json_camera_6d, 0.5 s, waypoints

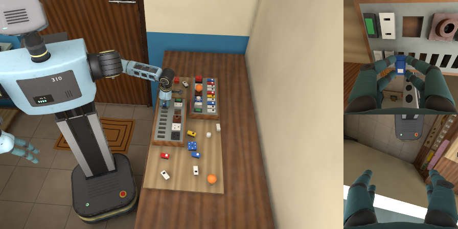R -506 148 803, 0 65 76, 95 -23 20, 112, tips 19 -66 131, 19 66 131, -19 66 131, -19 -66 131. L -39 -61 1421, -7 56 82, -7 82 -57, 15, tips 18 15 129, 19 -16 130, -19 -16 130, -19 15 130. Base. Camera 1132, 0 -65 -76
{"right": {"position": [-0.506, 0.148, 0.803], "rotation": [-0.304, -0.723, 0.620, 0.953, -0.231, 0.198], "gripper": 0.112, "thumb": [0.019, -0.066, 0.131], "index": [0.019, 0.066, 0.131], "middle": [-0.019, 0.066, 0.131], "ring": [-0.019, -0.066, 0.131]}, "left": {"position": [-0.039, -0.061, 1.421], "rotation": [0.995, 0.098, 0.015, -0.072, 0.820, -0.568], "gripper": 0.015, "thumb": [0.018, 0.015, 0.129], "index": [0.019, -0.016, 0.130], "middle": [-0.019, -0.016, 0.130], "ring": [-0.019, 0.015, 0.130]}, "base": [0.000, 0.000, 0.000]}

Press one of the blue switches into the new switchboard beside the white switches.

{"right": {"position": [-0.505, 0.147, 0.803], "rotation": [-0.304, -0.723, 0.621, 0.953, -0.231, 0.198], "gripper": 0.112, "thumb": [0.019, -0.066, 0.131], "index": [0.019, 0.066, 0.131], "middle": [-0.019, 0.066, 0.131], "ring": [-0.019, -0.066, 0.131]}, "left": {"position": [-0.042, -0.060, 1.428], "rotation": [0.994, 0.107, 0.010, -0.083, 0.823, -0.561], "gripper": 0.000, "thumb": [0.018, -0.013, 0.114], "index": [0.019, 0.027, 0.098], "middle": [-0.019, 0.027, 0.097], "ring": [-0.019, -0.028, 0.098]}, "base": [0.000, 0.000, 0.000]}
